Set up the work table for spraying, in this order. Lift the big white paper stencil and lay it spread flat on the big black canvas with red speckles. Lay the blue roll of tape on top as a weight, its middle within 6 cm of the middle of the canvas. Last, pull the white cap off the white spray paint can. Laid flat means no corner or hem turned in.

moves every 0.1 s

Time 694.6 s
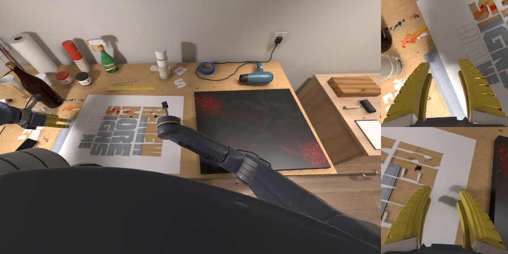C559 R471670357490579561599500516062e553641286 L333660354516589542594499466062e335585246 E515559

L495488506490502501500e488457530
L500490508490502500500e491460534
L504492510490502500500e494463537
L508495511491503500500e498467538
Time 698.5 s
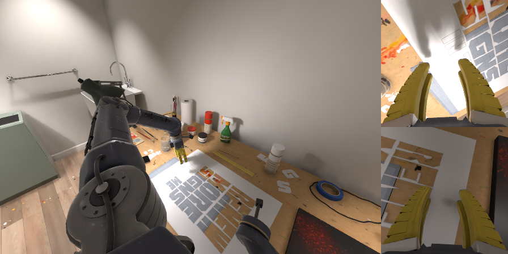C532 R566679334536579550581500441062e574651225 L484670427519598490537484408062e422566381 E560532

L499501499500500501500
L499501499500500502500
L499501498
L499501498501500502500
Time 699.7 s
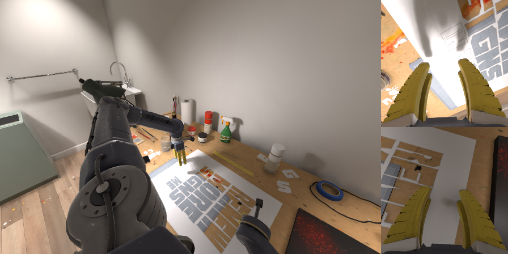C532 R566679334536579550581500441062e574651225 L482671425509599493538490408062e422565381 E560532

L498501498501500503500
L499501498501500503500
L499501498502500503500
L499502498502500503500
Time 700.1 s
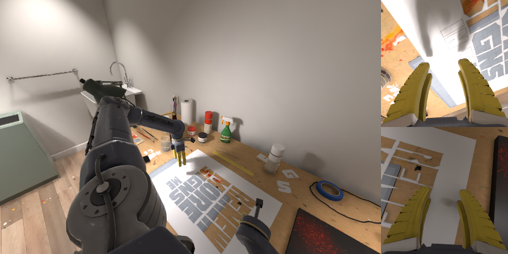C532 R566679334536579550581500441062e574651225 L481672424505600495538493408062e422565381 E560532

L498502498502500503500
L499501499502500503500
L499501499502500503500
L499501498502500503500
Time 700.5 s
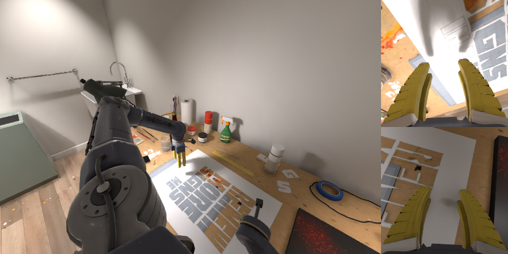C532 R566679334536579550581500441062e574651225 L481672423501600498539498408062e423565381 E560532

L499501498502500503500
L500501499503500502500
L500501499503499502500
L499501499503499503500
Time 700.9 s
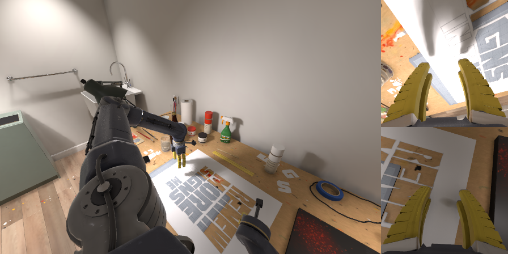C532 R566679334536579550581500441062e574651225 L480673422497600502539503408062e423565381 E560532

L500501499503500503500
L500501499503500503500
L499501500503500502500
L499501500503500502500
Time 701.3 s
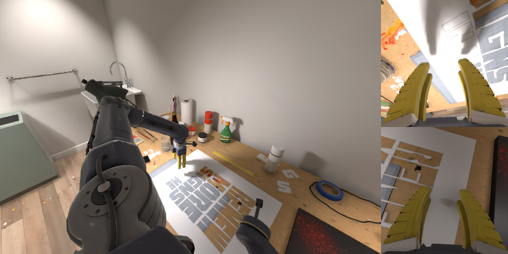C532 R566679334536579550581500441062e574651225 L480673422493600506539508408062e423565382 E560532

L500500499503499502500
L500500499503499502500
L500500500503499502500
L500500500503500502500
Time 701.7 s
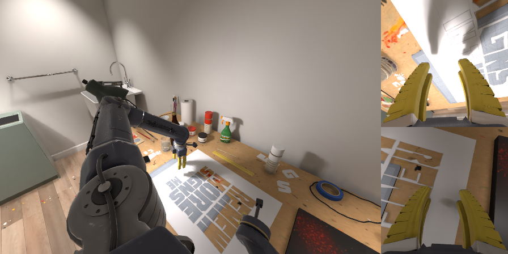C532 R566679334536579550581500441062e574651225 L480673422490599510540514409062e423565382 E560532

L500500500504500502500
L500500501504499502500
L500500501503499501500
L501499500503500501500
